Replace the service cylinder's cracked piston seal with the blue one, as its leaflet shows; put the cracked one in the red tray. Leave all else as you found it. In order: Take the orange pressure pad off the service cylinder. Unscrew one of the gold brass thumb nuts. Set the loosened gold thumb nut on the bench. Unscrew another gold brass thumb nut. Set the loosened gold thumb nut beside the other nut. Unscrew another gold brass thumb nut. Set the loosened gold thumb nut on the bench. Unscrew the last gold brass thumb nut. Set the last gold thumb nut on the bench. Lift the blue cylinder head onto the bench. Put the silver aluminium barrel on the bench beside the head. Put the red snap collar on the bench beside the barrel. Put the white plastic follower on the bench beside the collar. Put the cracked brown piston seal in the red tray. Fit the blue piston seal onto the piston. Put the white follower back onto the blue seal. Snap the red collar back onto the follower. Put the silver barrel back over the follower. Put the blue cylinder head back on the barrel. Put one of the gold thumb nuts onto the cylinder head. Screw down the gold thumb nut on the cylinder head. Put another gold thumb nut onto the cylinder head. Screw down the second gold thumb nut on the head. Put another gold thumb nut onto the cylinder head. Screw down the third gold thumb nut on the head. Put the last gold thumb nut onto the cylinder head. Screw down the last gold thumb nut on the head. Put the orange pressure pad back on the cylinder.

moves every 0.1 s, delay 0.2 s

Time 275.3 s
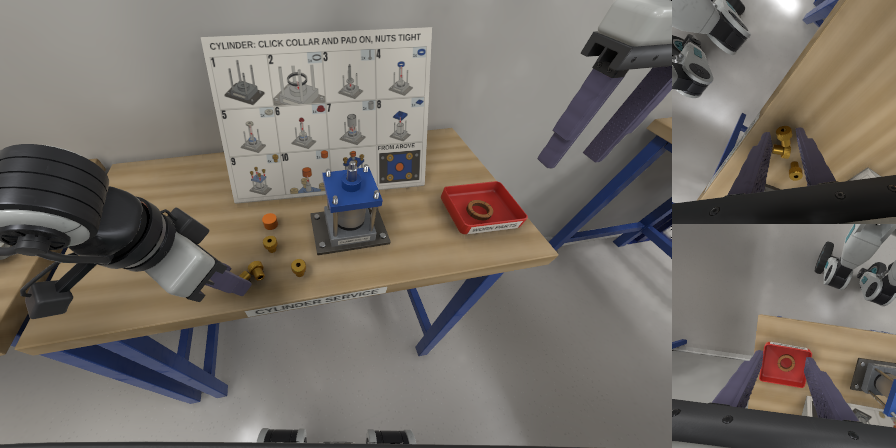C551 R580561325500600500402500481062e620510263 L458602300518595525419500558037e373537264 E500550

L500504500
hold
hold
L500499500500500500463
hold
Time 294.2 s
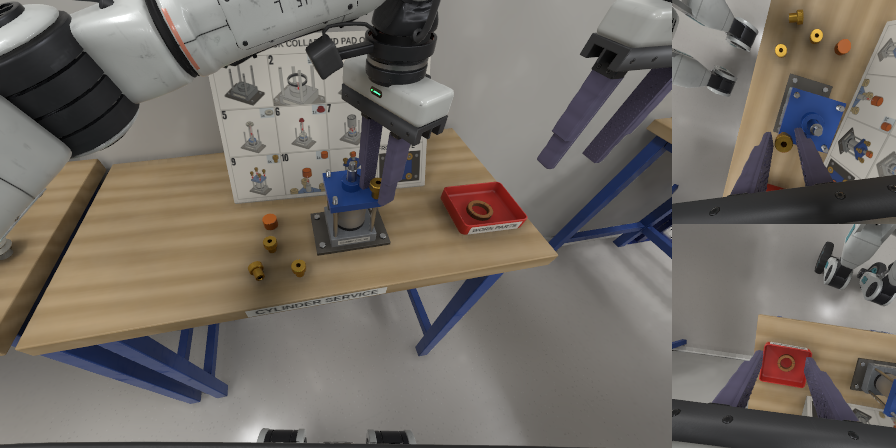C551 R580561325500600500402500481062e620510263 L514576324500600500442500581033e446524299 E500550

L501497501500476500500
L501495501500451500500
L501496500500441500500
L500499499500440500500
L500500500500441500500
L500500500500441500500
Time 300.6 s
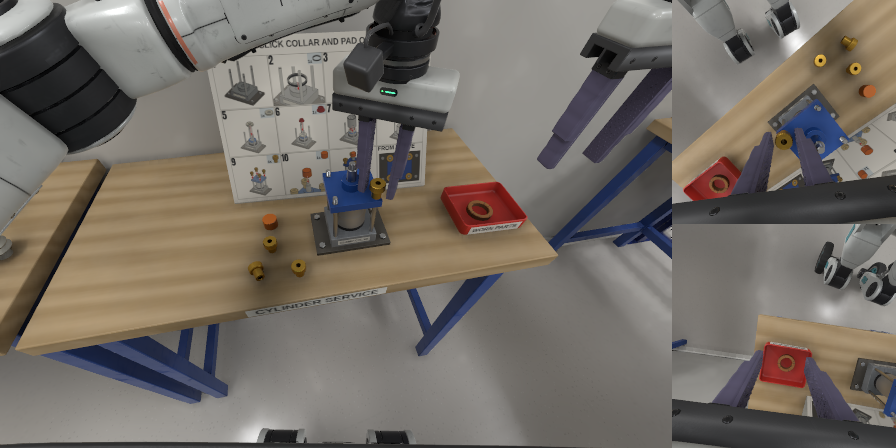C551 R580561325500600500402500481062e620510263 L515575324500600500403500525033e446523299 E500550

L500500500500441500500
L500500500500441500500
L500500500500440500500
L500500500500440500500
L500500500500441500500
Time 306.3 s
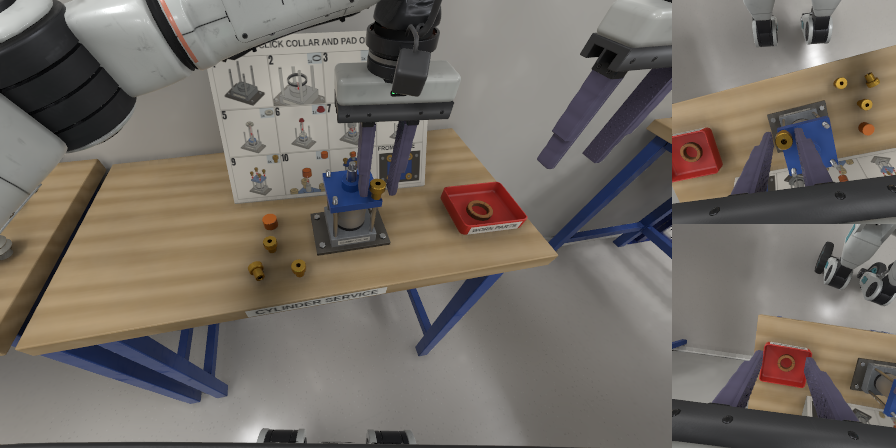C551 R580561325500600500402500481062e620510263 L515575324500600500400500492033e446523299 E500550

L500500500500441500500
L500500500500440500500
L500500500500440500500
L500500501500441500500
L500500501500441500500
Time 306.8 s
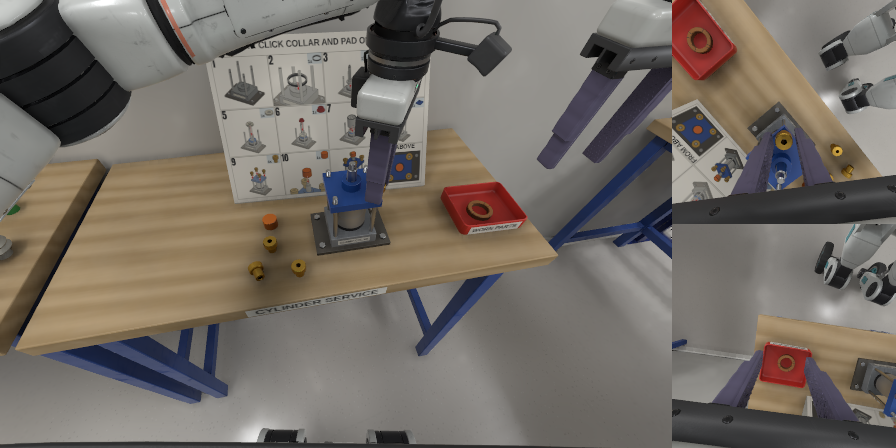C551 R580561325500600500402500481062e620510263 L515575324500600500475499403033e446521298 E500550

L500500500500440500500
L500500499501440500500
L500500500501440500500
L500499500500441500500
L500500500500441500500
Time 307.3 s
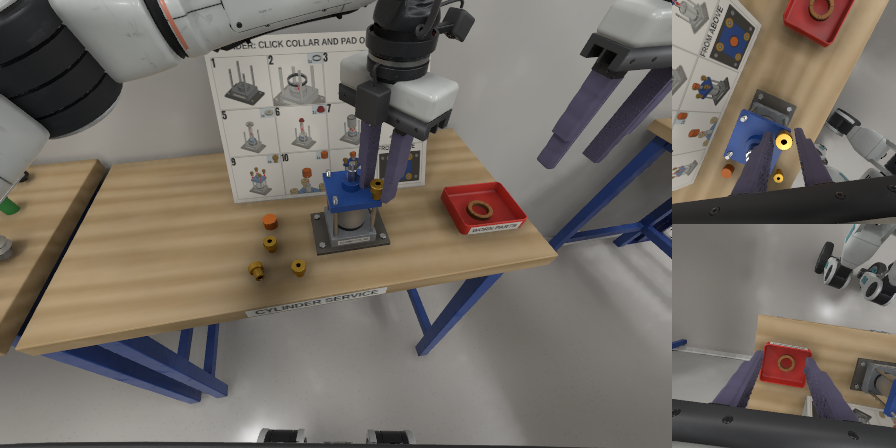C551 R580561325500600500402500481062e620510263 L515575324500600500576500435033e446519298 E500550

L500500500500440500500
L500500500500440500500
L500500500500441500500
L500500500500445500467
L500500500500465500500
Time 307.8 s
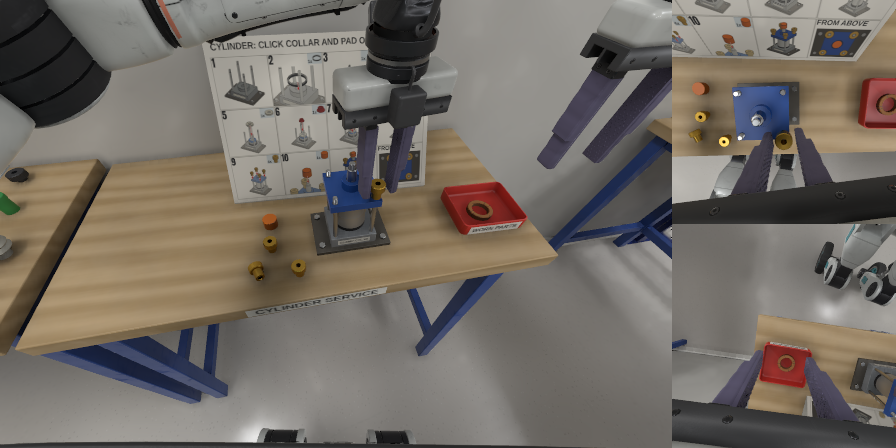C551 R580561325500600500402500481062e620510263 L515575325500600500591500541033e445517297 E500550

hold
hold
L500500500500500500500
hold
L500500500500504500500
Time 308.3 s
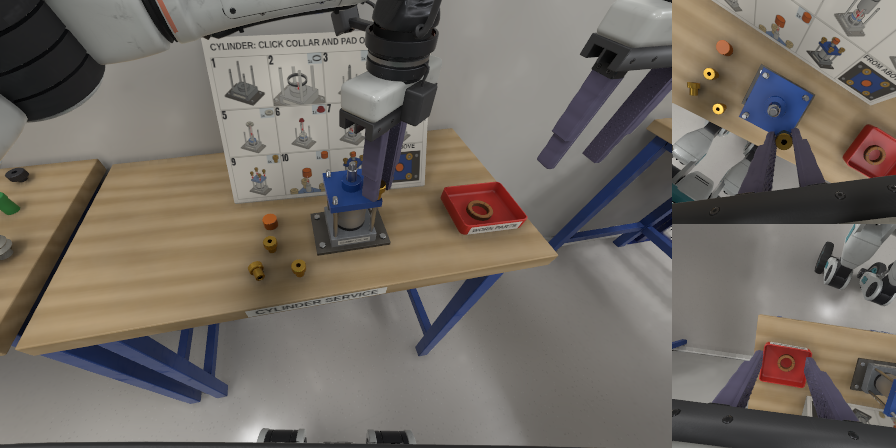C551 R580561325500600500402500481062e620510263 L515575324500600500567500574023e445515297 E500550

L500500500500525500500
L500500500500547500500
L500500500500557500500
L500500500500559500500
L500500500500560500500
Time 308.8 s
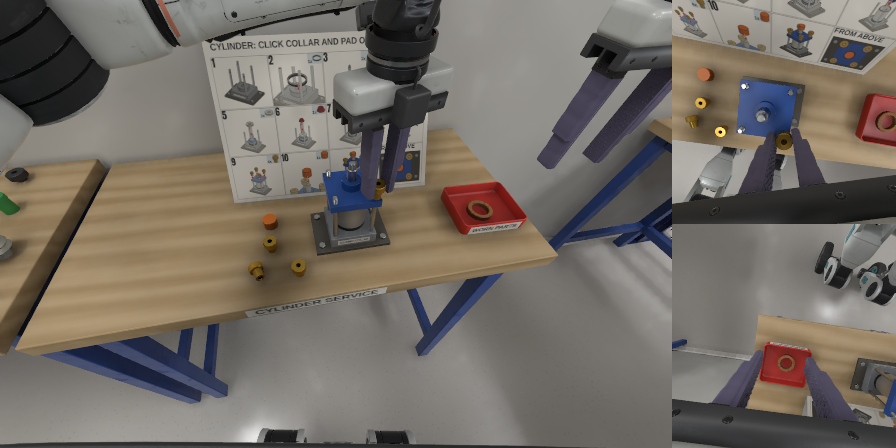C551 R580561325500600500402500481062e620510263 L515575324500600500593500536023e445516297 E500550

L500500500500560500500
L500500500500560500500
L500500500500560500500
L500500500500560500500
L500500500500559500500
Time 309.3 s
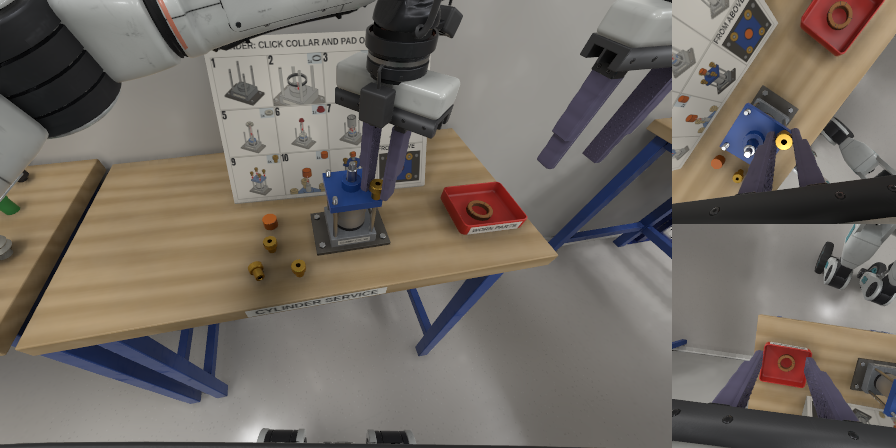C551 R580561325500600500402500481062e620510263 L515575324500600500573500431023e445519298 E500550

L500500500500559500500
L500500500500560500500
L500500500500560500500
L500500500500560500500
L500500500500560500500
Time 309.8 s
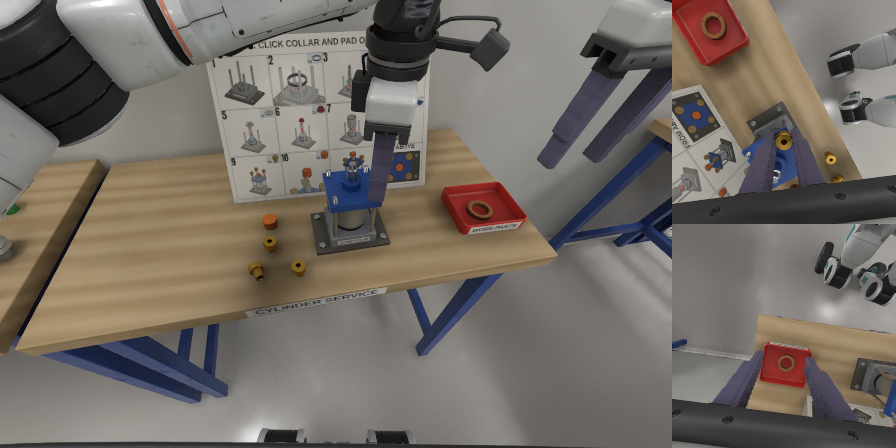C551 R580561325500600500402500481062e620510263 L515575324500600500470500405023e446521298 E500550

L500500500500559500500
L500500501500559500500
L500500501500560500500
L500500501500560500500
L500500501500559500500
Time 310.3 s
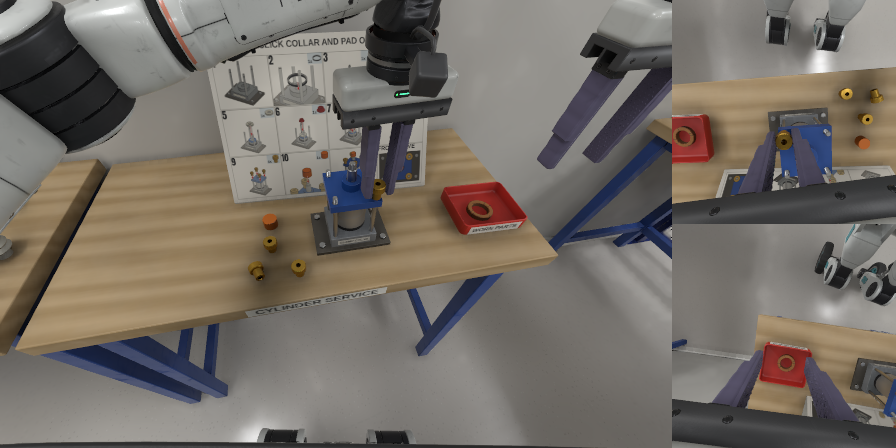C551 R580561325500600500402500481062e620510263 L515575324500600500401500486023e446523299 E500550

L500500501500559500500
L500500501500556500510
L500500501500535500500
L500500500500512500500
L500500500500502500500
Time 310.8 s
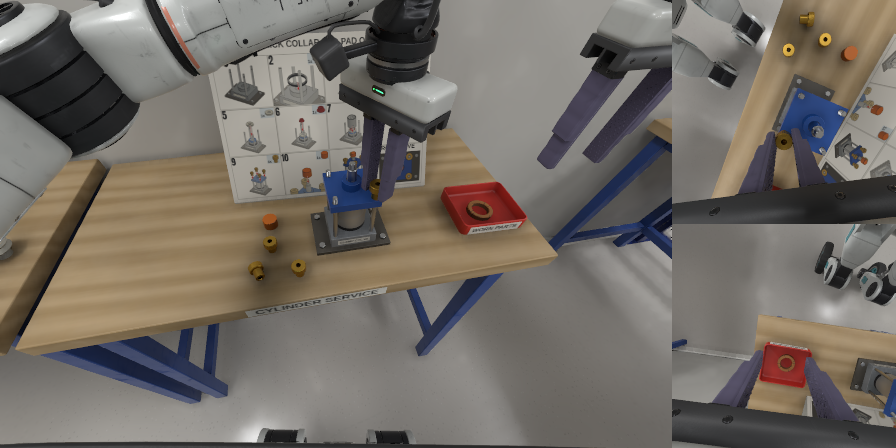C551 R580561325500600500402500481062e620510263 L515576324500600500439500579023e446524299 E500550

hold
hold
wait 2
L500500500500476500500
L500500500500451500500
L500500501500443500500
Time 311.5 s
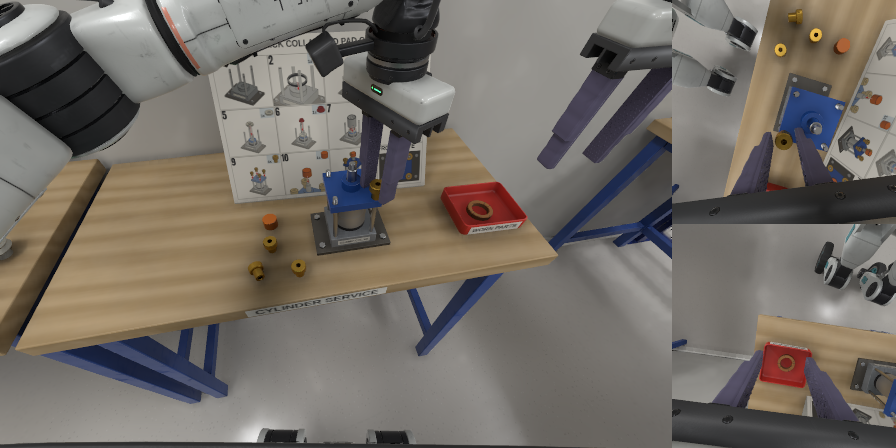C551 R580561325500600500402500481062e620510263 L515576324500600500439500579033e446524299 E500550

L501499500500443500500
L501499500500442500500
L500500500500442500500
L500501500500442500500
L500500500500442500500
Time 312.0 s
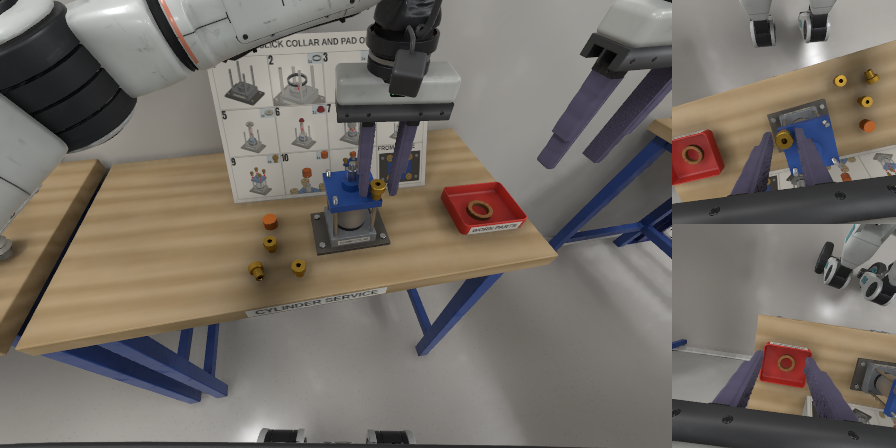C551 R580561325500600500402500481062e620510263 L515575325500600500401500484033e446523299 E500550

L500500500500443500500
L500500500500443500500
L500500500500442500500
L500500500500442499500
L500500500500443500500
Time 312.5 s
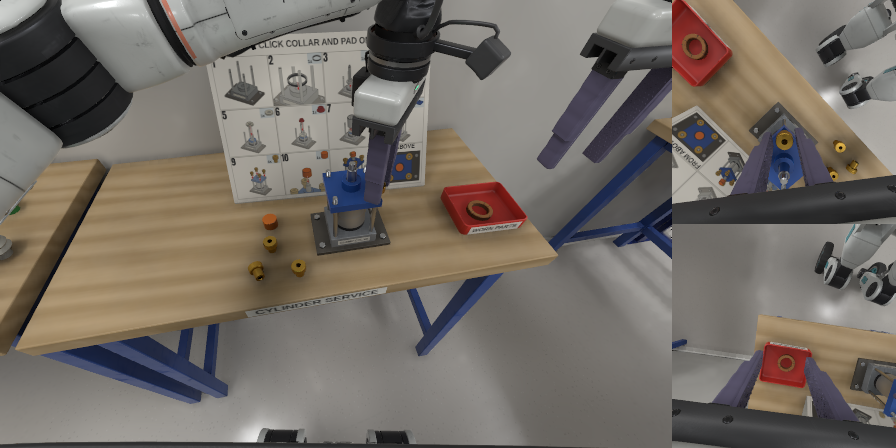C551 R580561325500600500402500481062e620510263 L515575325499600500468500405033e446522298 E500550

L500500500500443500500
L500500500500442500500
L499500500500442500500
L500500500500443500500
L500500500500443500500
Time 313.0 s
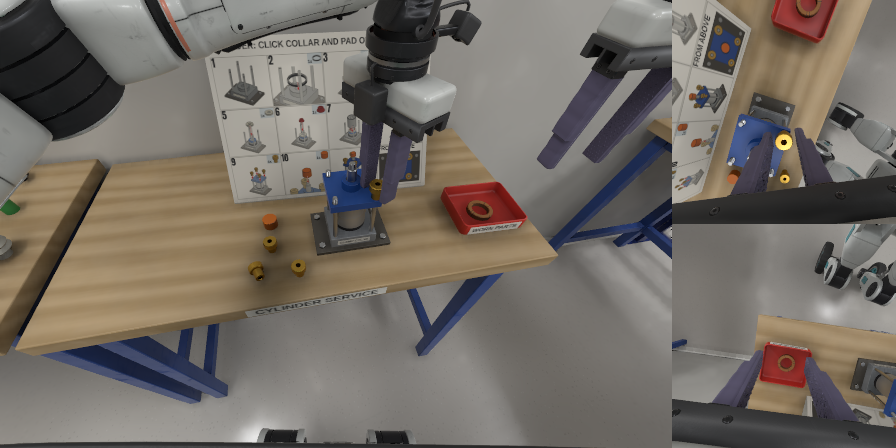C551 R580561325500600500402500481062e620510263 L515576325500600499569500427033e446520298 E500550

L500500500500442500500
L500500500500442501500
L500500500500443501500
L500500500500443500500
L500500500500442500500
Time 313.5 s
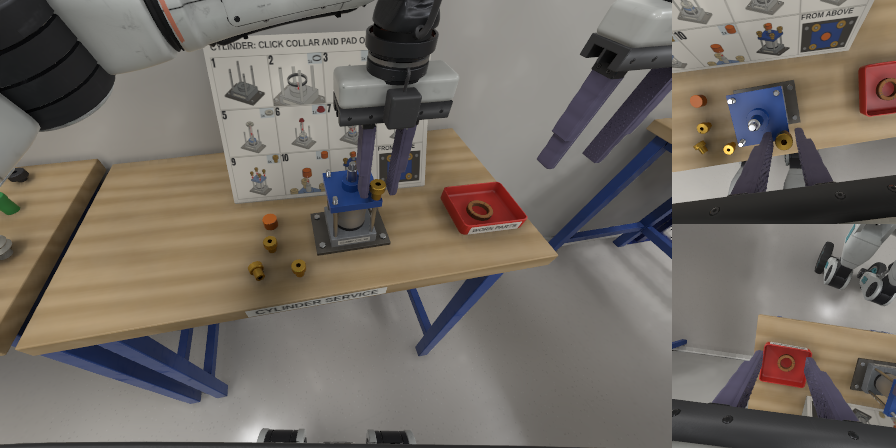C551 R580561325500600500402500481062e620510263 L515576324500600500596500527033e445517298 E500550

L500499500500446500467
L500500500500467500500
L500500500500488500500
hold
hold
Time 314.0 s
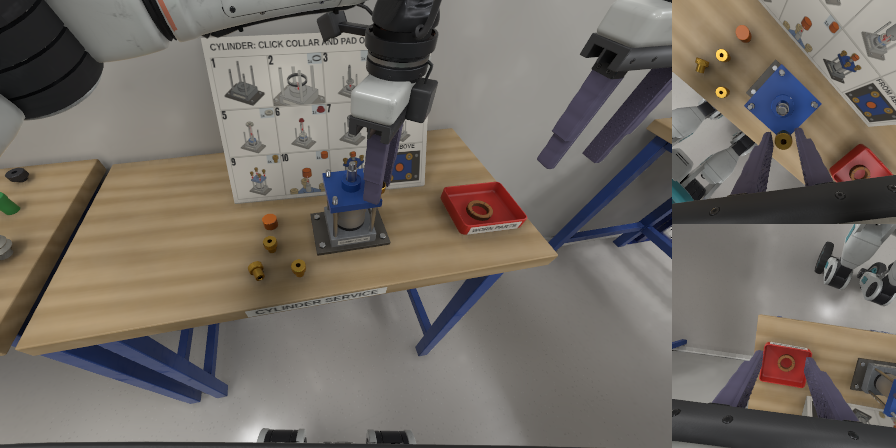C551 R580561325500600500402500481062e620510263 L515576325500600500545500589030e445515297 E500550

hold
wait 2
L500500500500524500500
L500500500500548500500
L500500500500557500500
L500500500500558500500
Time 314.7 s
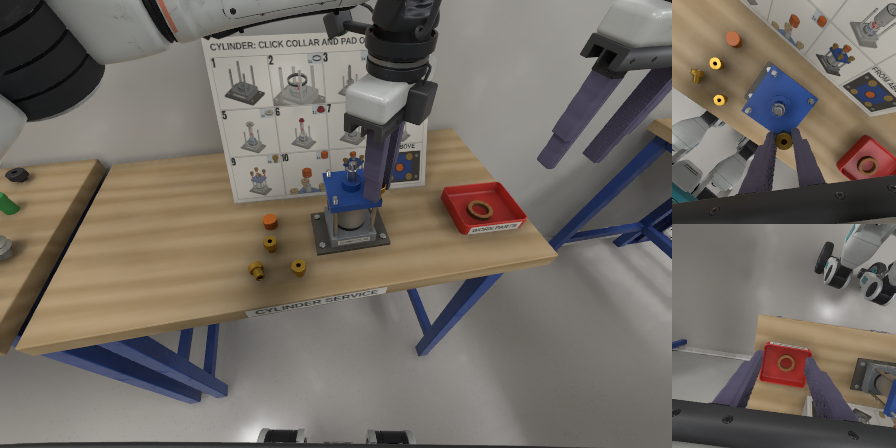C551 R580561325500600500402500481062e620510263 L515576324500600500565500576023e445515297 E500550

L500500500500558500500
L500500500500557500500
L500500500500557500500
L500500500500558500500
L500500500500558500500
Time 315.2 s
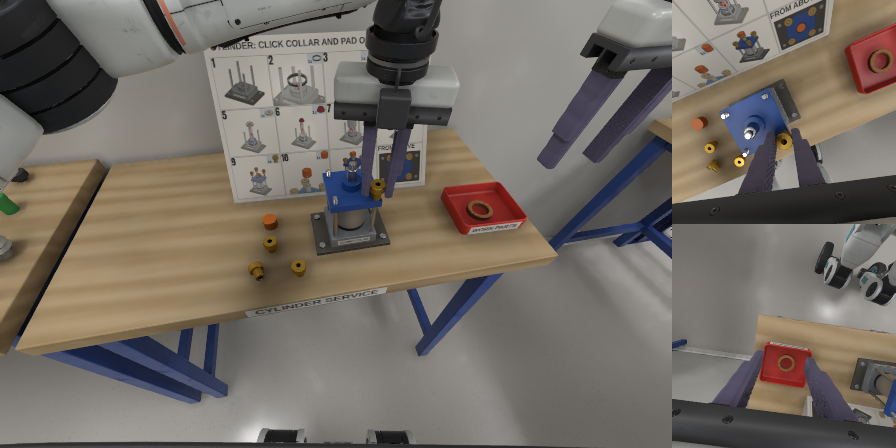C551 R580561325500600500402500481062e620510263 L515576324500600500598500479023e445518298 E500550

L500500500500558500500
L500500500500558500500
L500500500500557500500
L500500500500557500500
L500500500499558500500
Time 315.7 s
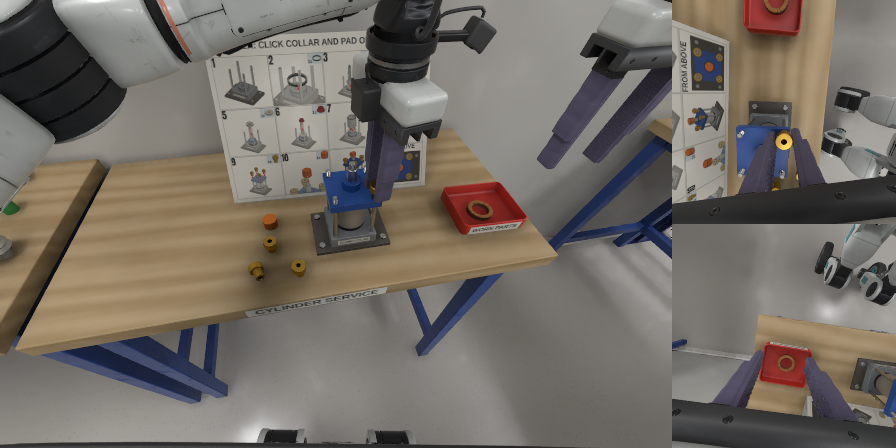C551 R580561325500600500402500481062e620510263 L515576324500600500527500404023e446520298 E500550

L500500500499558500500
L500500500500558500500
L500500500500558500500
L500500500499557500500
L500500500499557500500
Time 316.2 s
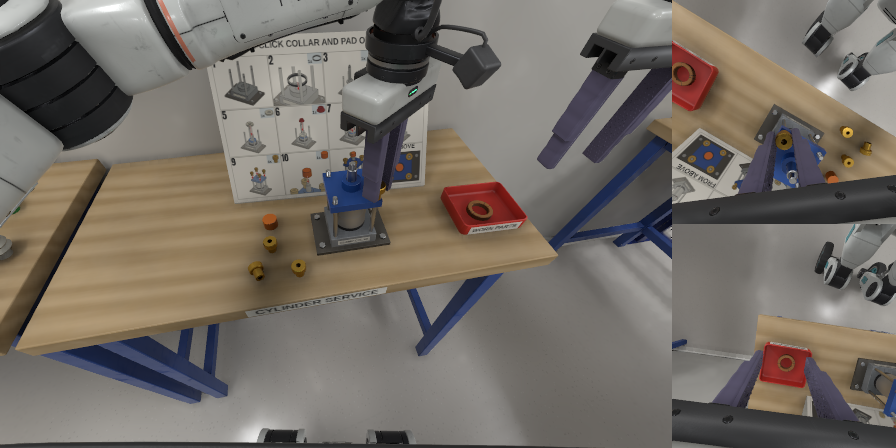C551 R580561325500600500402500481062e620510263 L515576324500600500427500431023e446522299 E500550

L500500500500558500500
L500500500500558500500
L500500500500558500500
L500500500500558500500
L500500500500553500500
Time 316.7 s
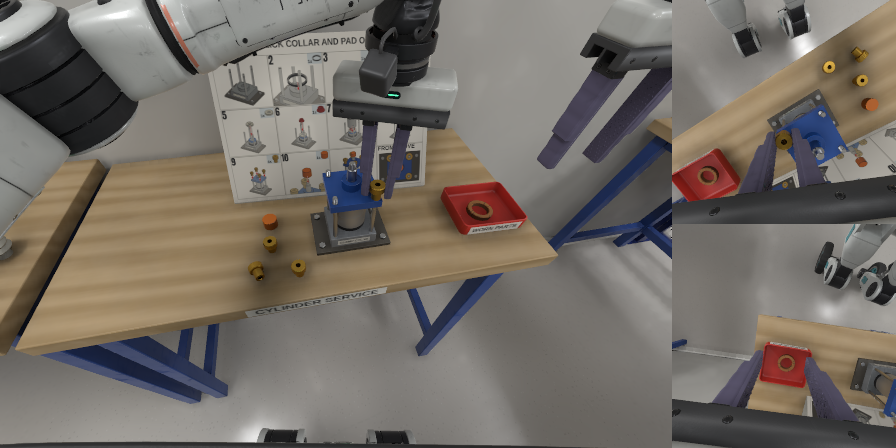C551 R580561325500600500402500481062e620510263 L515576324500600500405500532023e446524299 E500550

L500500500500533500500
L500500500500512500500
hold
hold
L500500500500500500510
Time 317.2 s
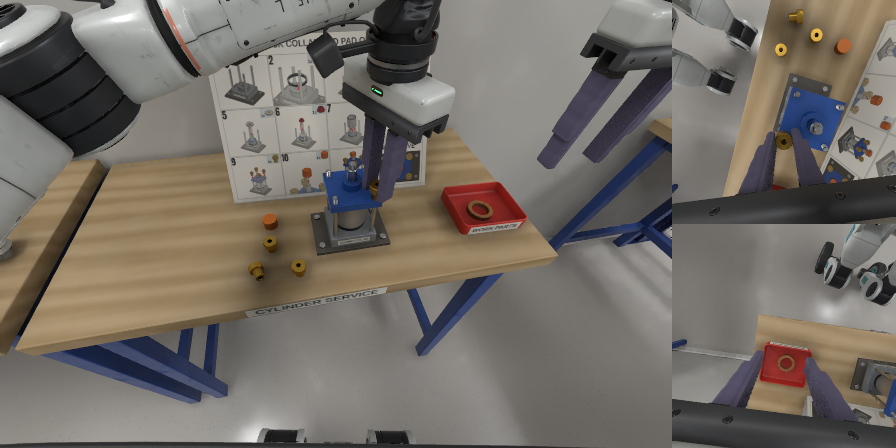C551 R580561325500600500402500481062e620510263 L515576324500600500442500581023e446524299 E500550

hold
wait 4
L500499500
L500496500
L500492500
L500485500
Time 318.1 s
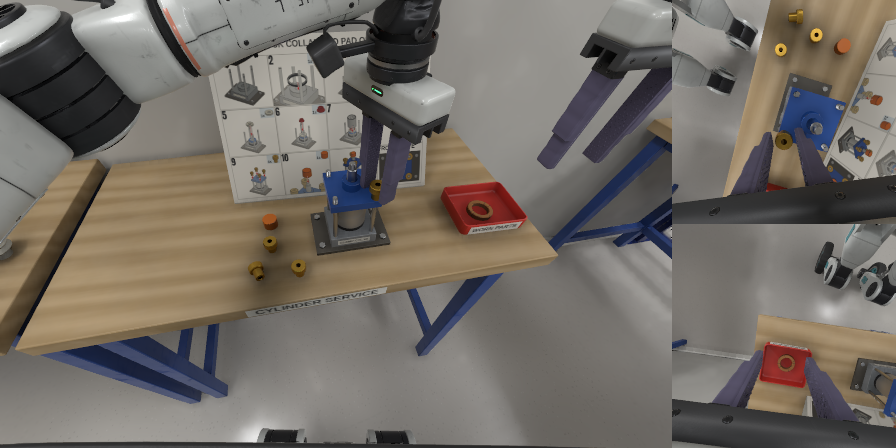C551 R580561325500600500402500481062e620510263 L515576324500600500442500581033e446524299 E500550

L500479500500497500500
L498476500500479500500e501478495
L494476500500459500503e496472493
L487479499500450500500e487470492
L481486497500448500500
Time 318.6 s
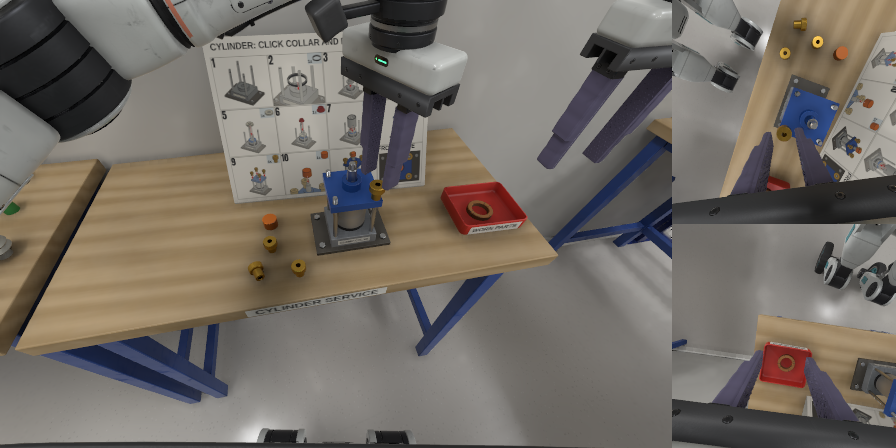C551 R580561325500600500402500481062e620510263 L514567324500600500432500573033e447518298 E500550

L476494497500446500500
L475502497499445500500
L475507498499444500500
L476510497500443500500e473496496
L477512497500443500500e474495495
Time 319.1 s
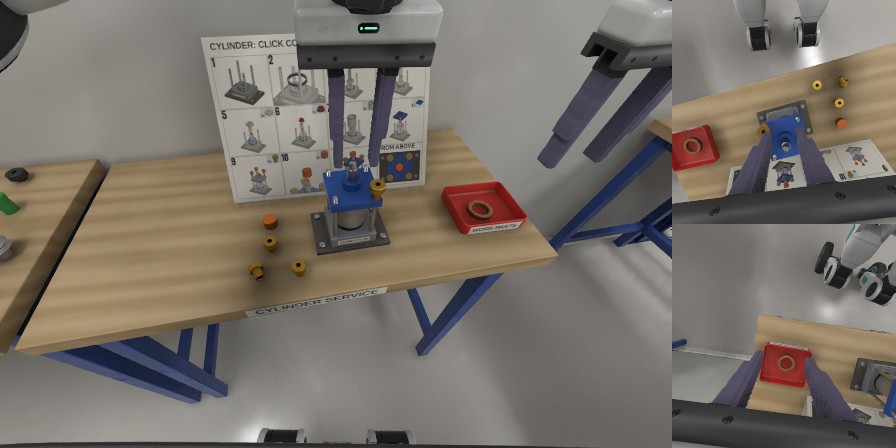C551 R580561325500600500402500481062e620510263 L504561323500600500401500483036e436509295 E500550

L478513497500443500500e476495494
L478515497500442500500
L479516497499442500500
L480516498499442500500
L480517498500442500500
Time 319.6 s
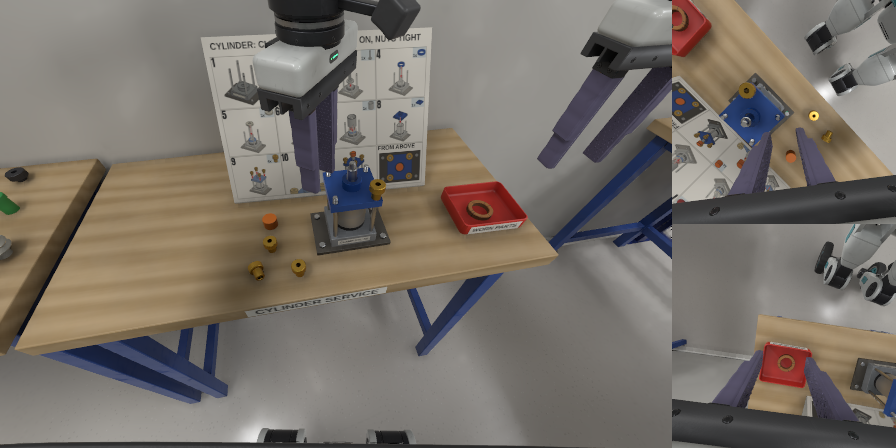C551 R580561325500600500402500481062e620510263 L493567322500600500458500409036e423507292 E500550

L481518498500442500500
L481518498500442500500
L482519498500442500500
L483520498500442500500
L484520498500442500500
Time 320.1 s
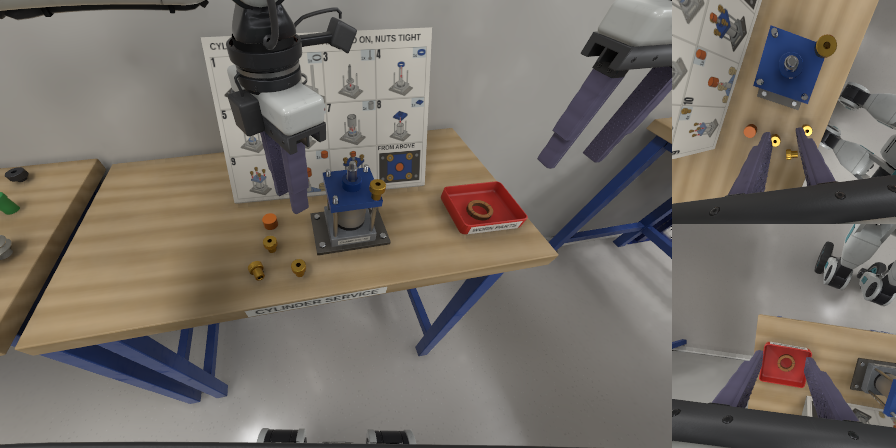C551 R580561325500600500402500481062e620510263 L481577320500600500569500428036e413507289 E500550

L485521498500443501500
L486522498500444501500
L488522498500445500500e494498496
L490521499500446500500e497497497
L493519499500447500500e500498499
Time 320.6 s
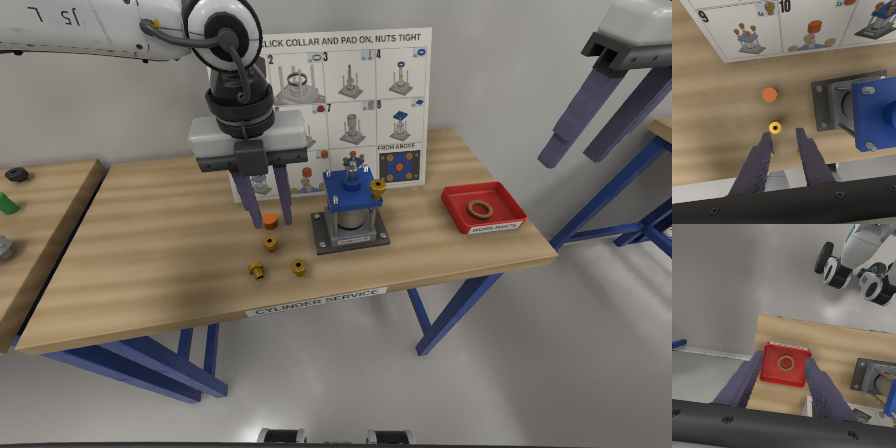C551 R580561325500600500402500481062e620510263 L472589319500600500596500527036e406507287 E500550

L497515499500448500500e503497500
L499509500500452500500
L500504500500470500500
hold
hold
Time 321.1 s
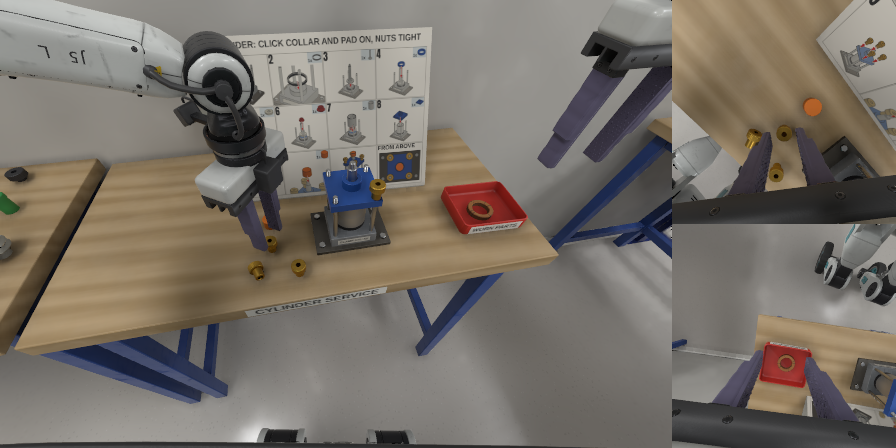C551 R580561325500600500402500481062e620510263 L469598319500600500531500595036e406505286 E500550

L500500500500500500500
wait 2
L499504500
L499509500
L500513500
L501515500
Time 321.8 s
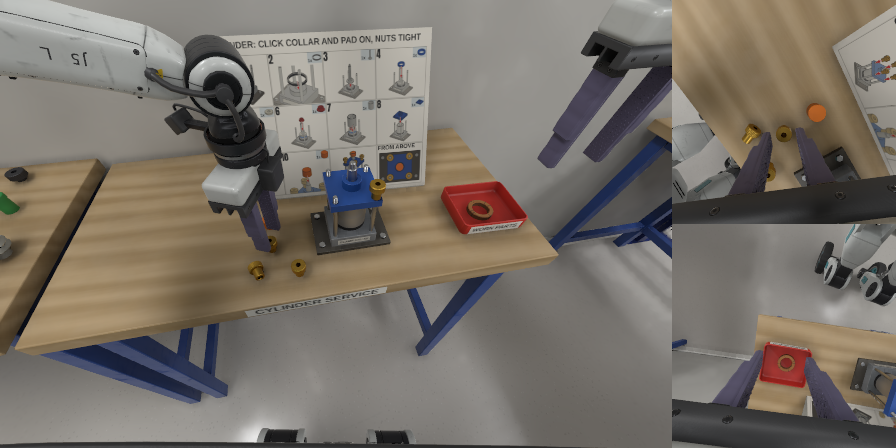C551 R580561325500600500402500481062e620510263 L469599319500600500522500598036e407505286 E500550

L500512500
L499507500
L500503500
hold
hold
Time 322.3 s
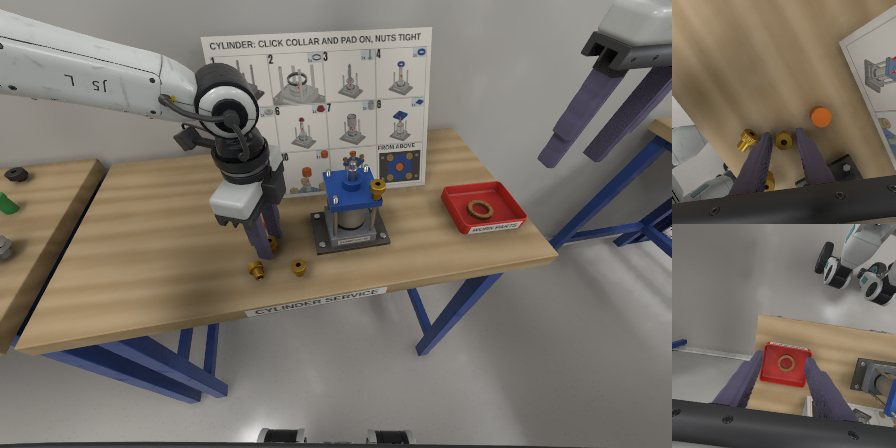C551 R580561325500600500402500481062e620510263 L469605319500600500522500598036e407508288 E500550

L500500500500500500464
hold
hold
hold
hold
hold
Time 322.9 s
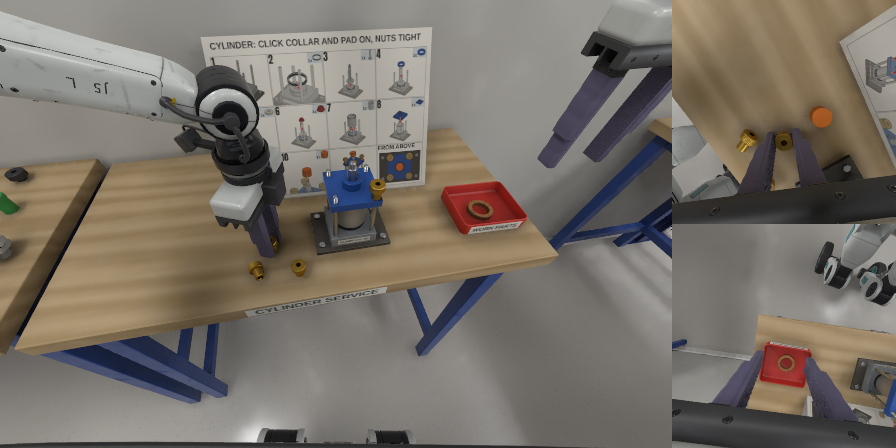C551 R580561325500600500402500481062e620510263 L469605319500600500522500598024e407508288 E500550

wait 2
L500496500
L500491500
L500483500
L501475500
L504468502500498501500
L507464506500495501500
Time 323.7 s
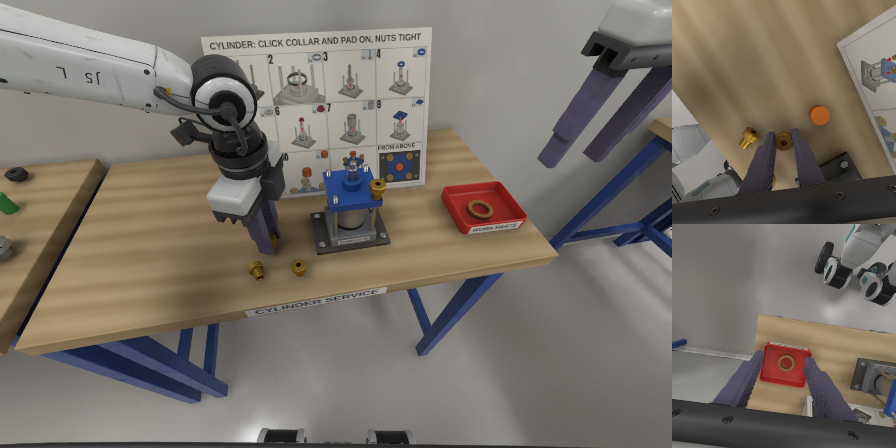C551 R580561325500600500402500481062e620510263 L469601319500600500522500598024e407506287 E500550

L513465510499493500500
L519468513499491500500
L523471516500490500500
L525474518501489500500
L527477519501488500500
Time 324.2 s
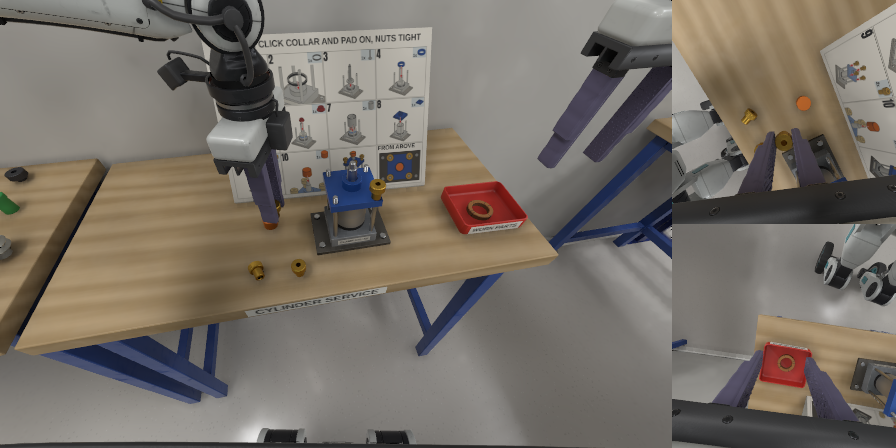C551 R580561325500600500402500481062e620510263 L475583323500600499512501599024e412500286 E500550

L528481520500488500500
L528485519500488500500
L525490518501488500500
L519497514501488500500
L513504510501489500500
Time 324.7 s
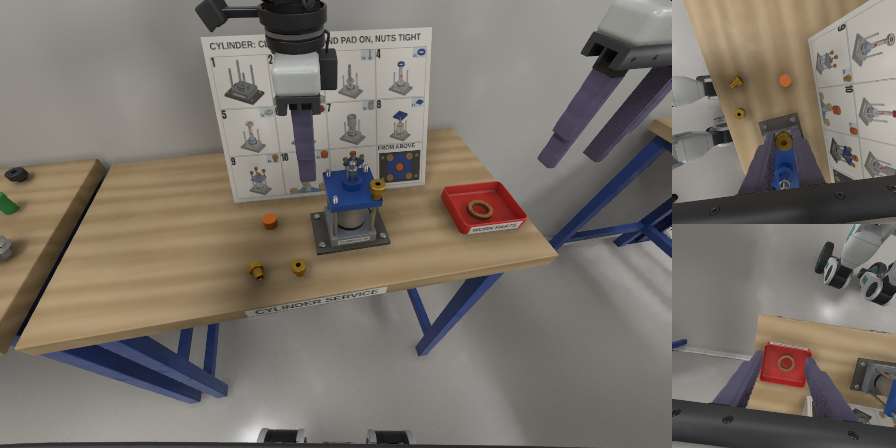C551 R580561325500600500402500481062e620510263 L489571333500600499490501599023e429497289 E500550

L507510505500490500500
L502512502500491500500
L500509501501492499500
L500506500501494499500
L500503500500496500500
